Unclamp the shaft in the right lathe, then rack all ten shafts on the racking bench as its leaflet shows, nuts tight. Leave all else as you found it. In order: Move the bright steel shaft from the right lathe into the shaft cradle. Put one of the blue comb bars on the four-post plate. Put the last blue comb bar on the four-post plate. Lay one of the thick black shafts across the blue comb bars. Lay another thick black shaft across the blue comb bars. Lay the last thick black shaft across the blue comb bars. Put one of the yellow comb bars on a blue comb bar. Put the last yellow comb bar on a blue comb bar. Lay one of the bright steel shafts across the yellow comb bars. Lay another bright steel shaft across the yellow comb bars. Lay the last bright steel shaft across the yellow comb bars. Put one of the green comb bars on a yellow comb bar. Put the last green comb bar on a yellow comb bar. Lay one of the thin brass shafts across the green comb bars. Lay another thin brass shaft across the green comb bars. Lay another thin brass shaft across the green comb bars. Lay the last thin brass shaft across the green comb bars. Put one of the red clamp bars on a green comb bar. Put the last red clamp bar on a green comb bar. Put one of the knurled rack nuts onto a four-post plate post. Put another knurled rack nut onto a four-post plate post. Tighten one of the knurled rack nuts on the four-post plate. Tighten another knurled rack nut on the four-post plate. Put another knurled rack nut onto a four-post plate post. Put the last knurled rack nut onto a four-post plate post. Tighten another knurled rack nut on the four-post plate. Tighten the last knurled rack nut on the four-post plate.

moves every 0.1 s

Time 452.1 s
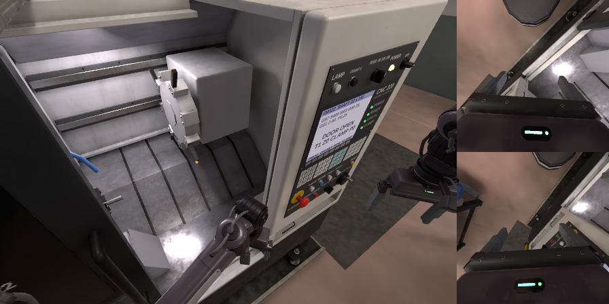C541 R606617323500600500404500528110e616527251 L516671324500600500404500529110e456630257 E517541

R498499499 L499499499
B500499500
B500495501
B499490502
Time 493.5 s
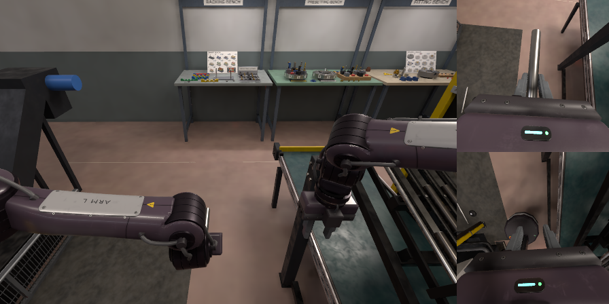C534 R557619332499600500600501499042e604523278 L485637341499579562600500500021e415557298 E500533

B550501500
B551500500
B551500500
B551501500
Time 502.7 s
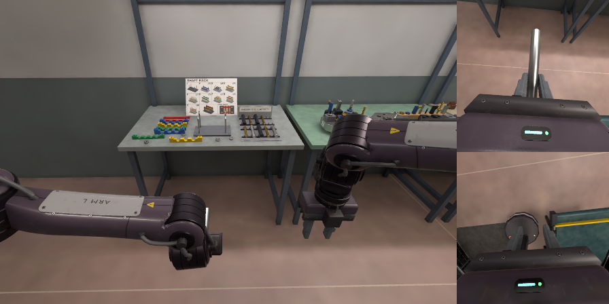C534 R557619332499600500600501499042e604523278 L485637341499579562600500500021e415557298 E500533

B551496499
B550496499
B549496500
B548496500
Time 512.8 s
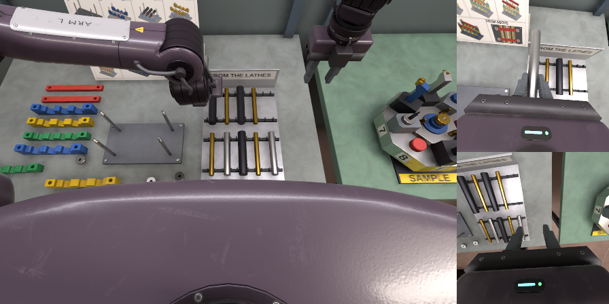C568 R557607339500600500600500499042e604511286 L486625349499579562600500501021e415545306 E500568

L541519501
L551524501
L551524501
L549523501
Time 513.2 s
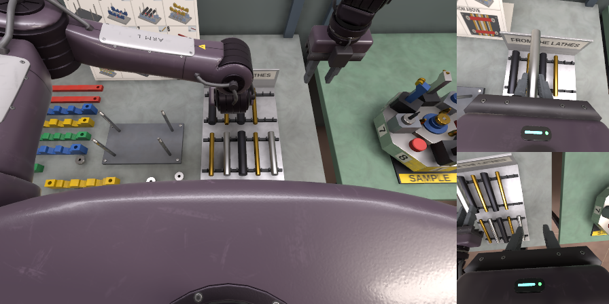C568 R557607339499600500600501499042e604511286 L507637350499579561600501501021e435553311 E500568

L548523501
L547523500
L547523500
L549523501502500499500
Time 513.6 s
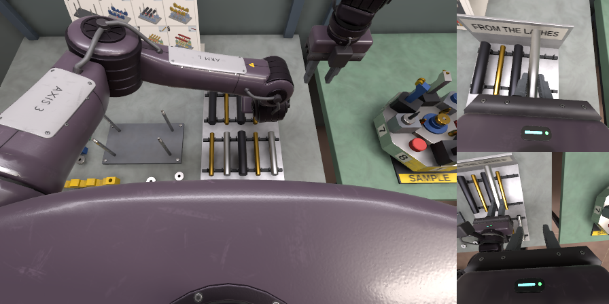C568 R557607339500600500600500499042e604511286 L528648352499579562600501501021e457562310 E500568

L546521501
L528511499501500499500
L508501498
hold
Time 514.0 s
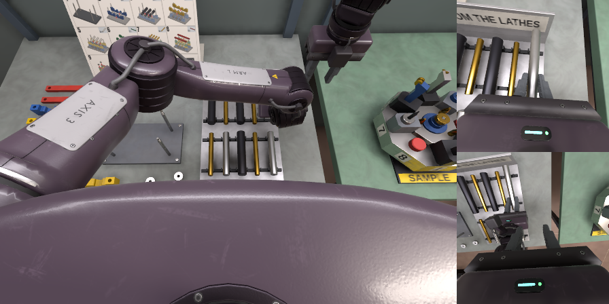C568 R557607339499600500600501499042e603511286 L537653352499579562600500501021e468566306 E500568

hold
L499498499
hold
L501502499
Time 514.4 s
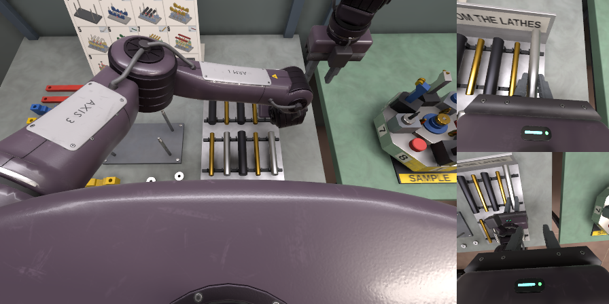C568 R557607339499600500600501499042e604511286 L538653352500579562600500501021e469566306 E500568

L499507499
L498512498
L498516498
L499515498
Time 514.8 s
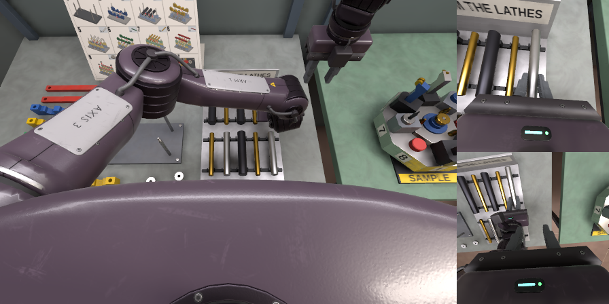C568 R557607339499600500600501499042e604511286 L538660352499579562600500501021e470569305 E500568

L499512499e502511495
L499507499e500510496
hold
hold
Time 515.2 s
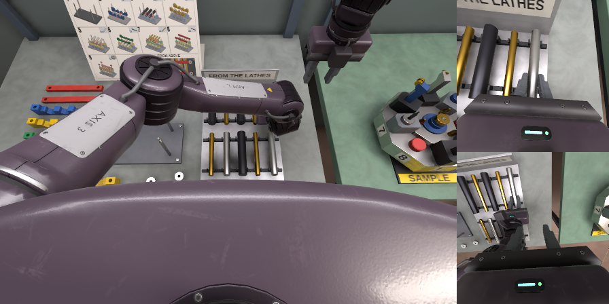C568 R557607339499600500600501499042e604511286 L538663352499579562600500501021e470572304 E500568

hold
hold
L498498498
L497497498
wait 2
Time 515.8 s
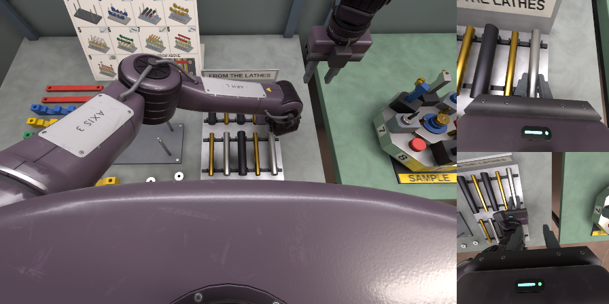C568 R557607339499600500600501499042e604511286 L537663352500579562600500501021e469572304 E500568

hold
L499499500500500500517
hold
hold
hold
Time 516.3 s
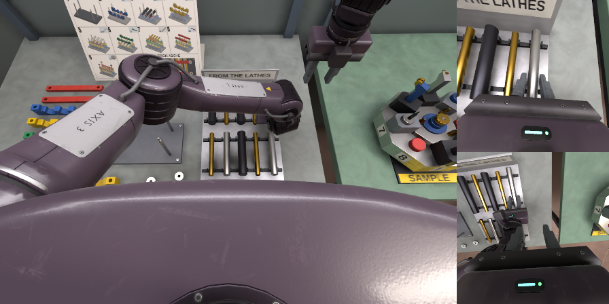C568 R557607340499600500600501499042e604511286 L537663353500579562600500501034e469572304 E500568

hold
hold
L499492498497500500500
L499479496491500500500
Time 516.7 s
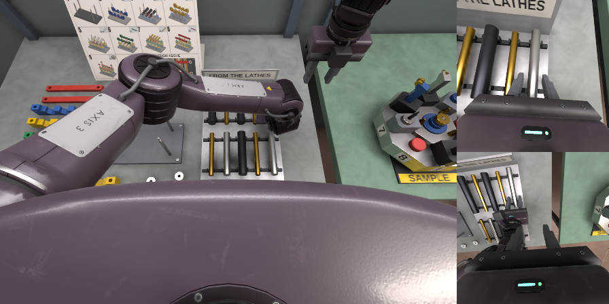C568 R557607340499600500600501499042e604511286 L537662352500580560600500501038e469572304 E500568

L492471496486499500500
L481470496483497499500
L468473496481495498500
L457475495479494498500e467483511
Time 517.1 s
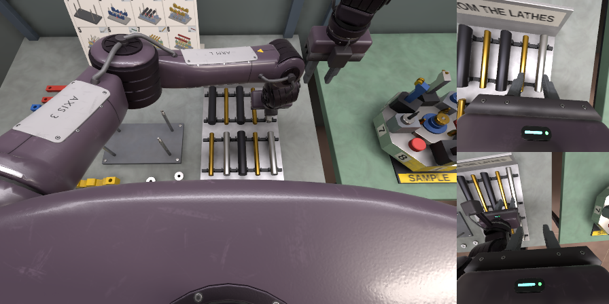C568 R557607340499600500600501499042e603511286 L530650351499592540600499505038e460566309 E500568

L450477495478494498500e466474511
L449478495478493498500e468468509
L449478495481490498500e470469506
L449479495484487498500e468468502
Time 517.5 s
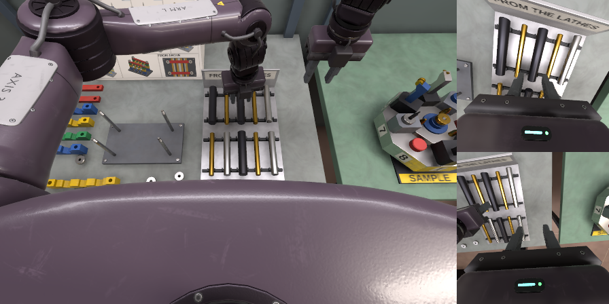C568 R557606339499600500600501499042e604511286 L509640349499599510599499517038e445553312 E500568

Re498502503 L447480496489482498500e465469499
L446482498495476499500e461470495
L446483498498472500500e461471491
L447485498499471500500e465471488
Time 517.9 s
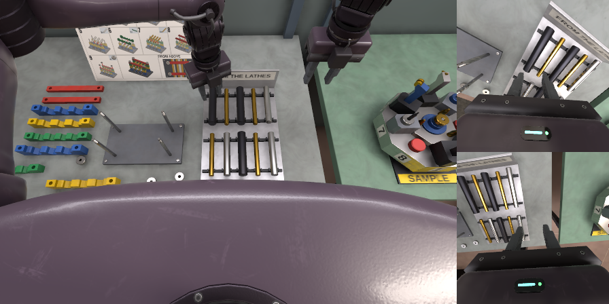C568 R557607339499600500600501499042e604512286 L487633349500600501587499549038e427540310 E500568

L446487498499471500500e466479486
L446488499499472500500e463490484
L445492498500472500500e466494483
L445494499500472500500e469491481
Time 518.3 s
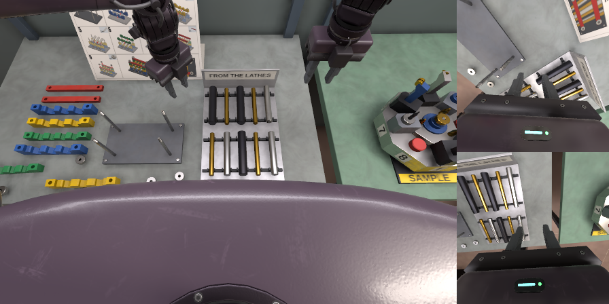C568 R557607339499600500600501499042e604512286 L463628349500600500558499581038e410533302 E500568

L446496498500472500500
L446497498500471500500
L446497499499472501500
L446497499499472501500
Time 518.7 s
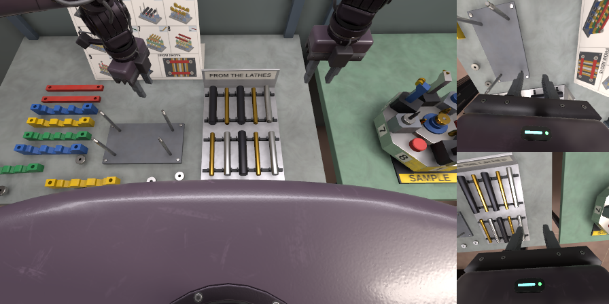C568 R557606340500600500600500499042e605512286 L440626349500600500519500598038e397533293 E500568

L459498499500478500500
L481499499
L497499499500498501500
L502499499500500501500
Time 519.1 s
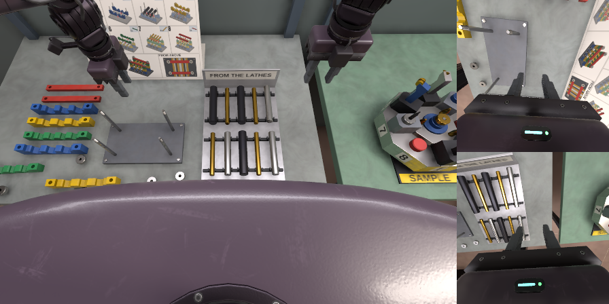C568 R558606340500600500600500499042e605512286 L429626349500600500498500600038e392534288 E500568

hold
hold
hold
L501500498
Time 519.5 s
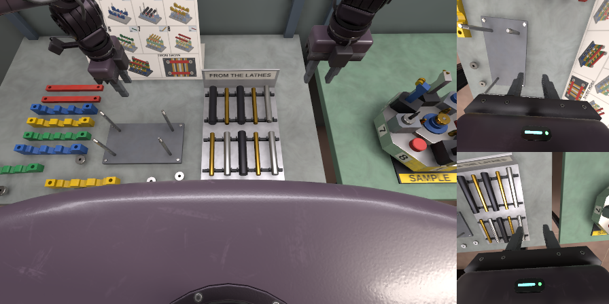C568 R557606340500600500600500499042e605512286 L429626349500600500499500600038e392534288 E500568

hold
hold
hold
B500502500
B500509500
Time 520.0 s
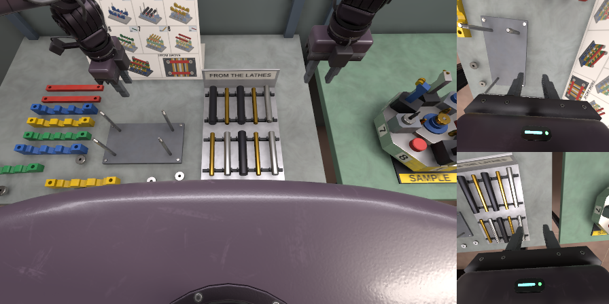C568 R557606340499600500600501499042e604512286 L429626349500600500499500600038e392534288 E500568

B501520500
B501530500
B501539500
B501546501
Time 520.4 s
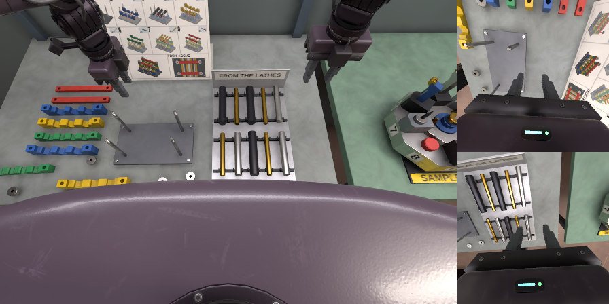C568 R557607340499600500600501499042e603511286 L428626349500600500499500600038e391534288 E500568

B502552501
B502555500
B501557500
B501558500
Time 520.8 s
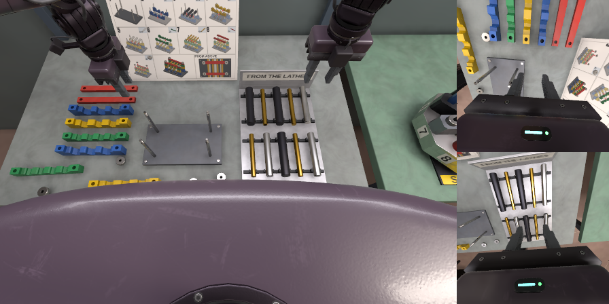C568 R557606339500600500600500499042e605512286 L429626349500600500499500600038e392534288 E500568

B502557500
B502553500
B501547501
B501540501
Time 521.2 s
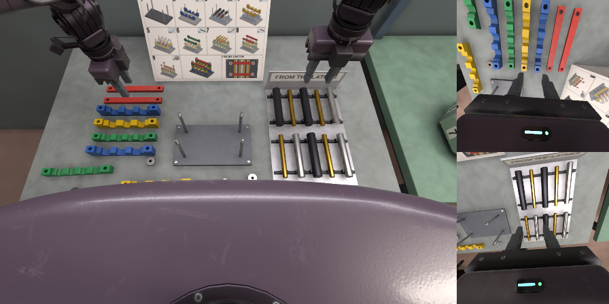C568 R558606340500600500600500499042e606512286 L430627349500600500499500600038e394534288 E500568

B501533500
B501524500
B500513500
hold
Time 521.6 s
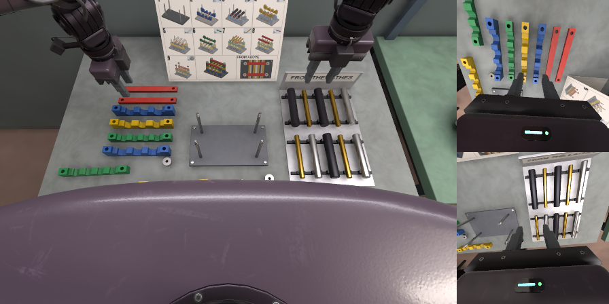C568 R558606339500600500600500499042e607512286 L430626349500600500499500600038e394534288 E500568

hold
R513518505e501513508 L497517502500500500494 B500500500
R521535512e505527512 L489537505500500500500
R524543516500499500500e507535513 L485547507
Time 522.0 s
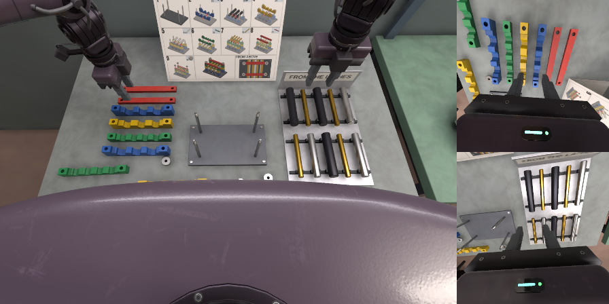C568 R562614343499600500600501499042e606517289 L427634350500600500499500600034e392538290 E500568

R525542517e507536511 L486545508
R526542514e505534509 L487543506
R527541513e503534508 L489539504
R527540513501499500500e499531509 L494523501
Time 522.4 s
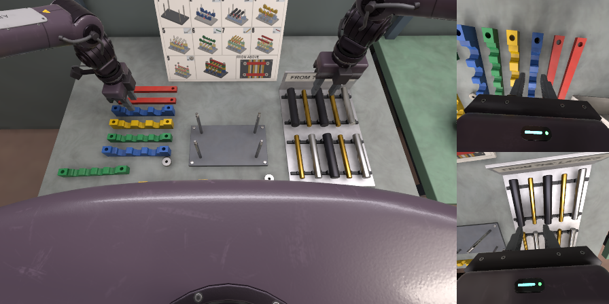C568 R573633349499600499600501500042e610532291 L421653353500600499499501600032e396546293 E500568

R526541514 L498507500
R525541514e492528511
R523538513e490526511
R514523507e493515508
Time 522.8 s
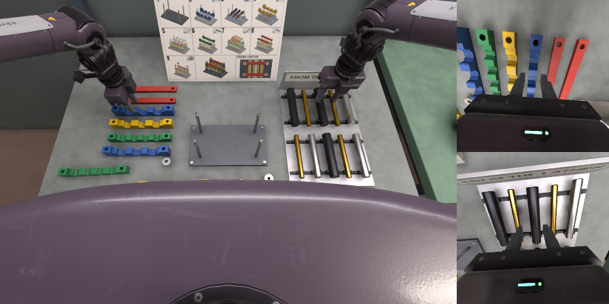C568 R584651356499600499600501501042e607544295 L421656353500600500499500600032e396547294 E500568

R504507502e496507504
L500499498
hold
hold
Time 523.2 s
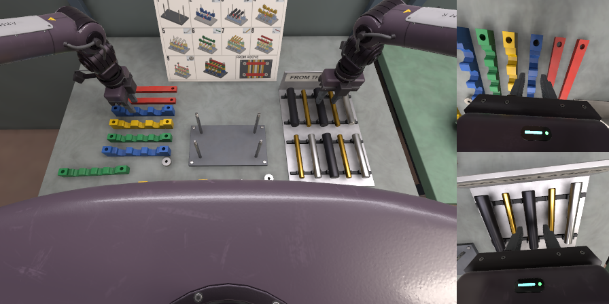C568 R585653357499600500600501501042e607545295 L421656353500600500499500600032e396547294 E500568

hold
R500499500
hold
hold
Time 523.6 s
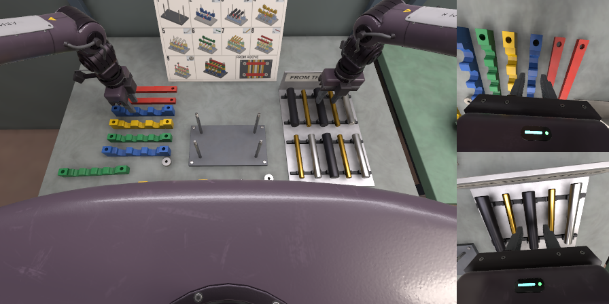C568 R585653357499600500600501501042e607545295 L421656353500600500499500600032e396547294 E500568

hold
L501508498
L502517498
L501521499
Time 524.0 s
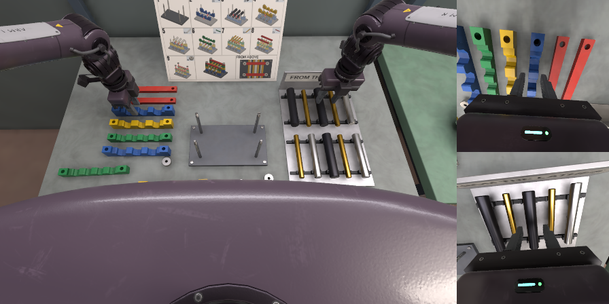C568 R585653357499600500600501501042e607545295 L421661353500600500499500600032e397549295 E500568

L500520499
L500515499
L500509499
L500504498
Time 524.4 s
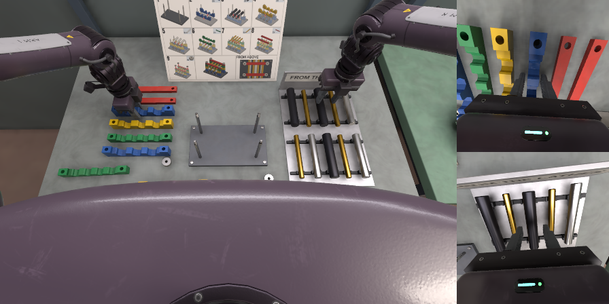C568 R585653357499600500600501501042e607545295 L421667353500600500499500600032e399553296 E500568

hold
L500499499
hold
L500499499500501500468
hold
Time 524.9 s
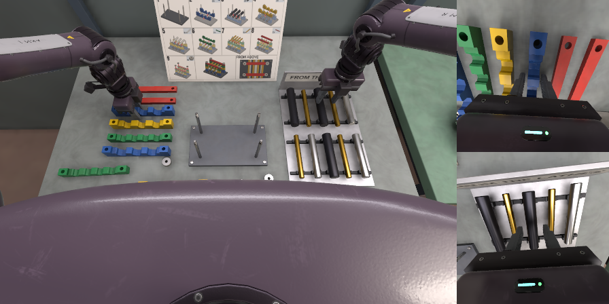C568 R585653357499600500600501501042e607545295 L421667353500600500500500600032e399553296 E500568

hold
hold
hold
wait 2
L500496499
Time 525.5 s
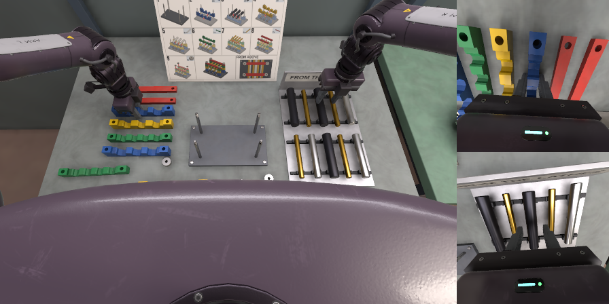C568 R585653357499600500600501501042e607545295 L421667353500600500500500600022e399553296 E500568

L502492498
L509481497
L519472494
L531469490
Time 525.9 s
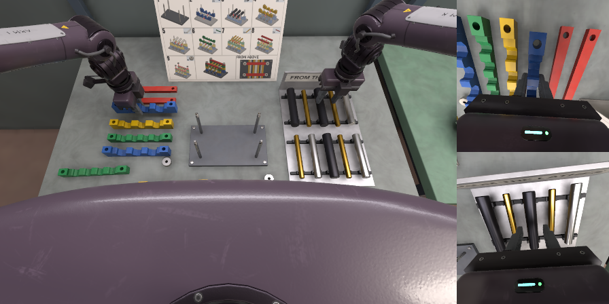C568 R585653357499600500600501501042e607545295 L427658352500600500500500600022e398550295 E500568

L540471487e506487506
R500499499 L545472487e510487509
L545472486e512489509
L544472486e514491510
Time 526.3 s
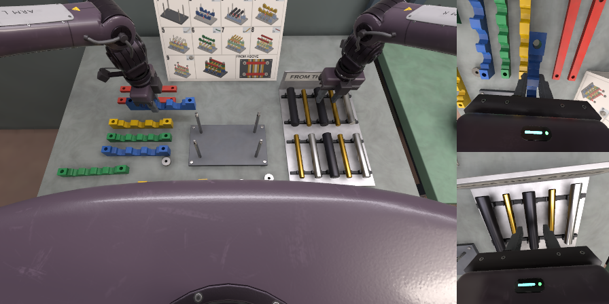C568 R585652357499600500600501501042e607544295 L446645346500600500500500600022e400543297 E500568

L544472487e518491512
L544473487
L544474486500500500500
L546474486e527482514
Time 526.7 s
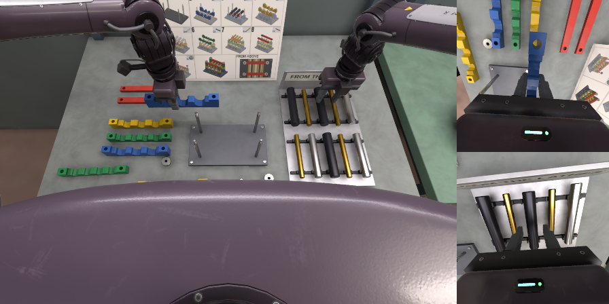C568 R585652357499600500600501501042e607545295 L466634341500600500499500600022e407539301 E500568

L547479486e532482515
L548487486e537486515
L549495485e540490514
L548500485e541498513
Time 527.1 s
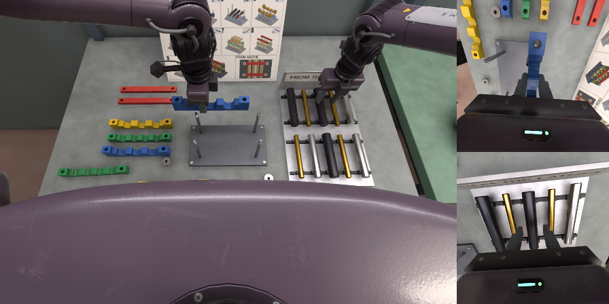C568 R585653357499600500600501501042e607545295 L487630335499600500500500600022e422533307 E500568

L543503487e535503510
L525502491
L507500496
hold
